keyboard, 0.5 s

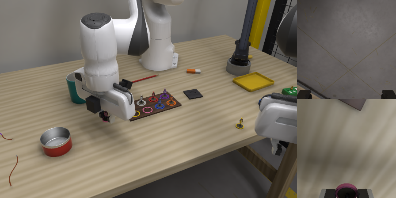R -123 442 579, -1 100 0, 79 0 -61, 24. L 307 361 348, 0 100 0, 94 0 -34, 80. Camera 508, 0 55 83, 100 0 0

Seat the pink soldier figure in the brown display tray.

R> d84 f7 w79 q12 x2
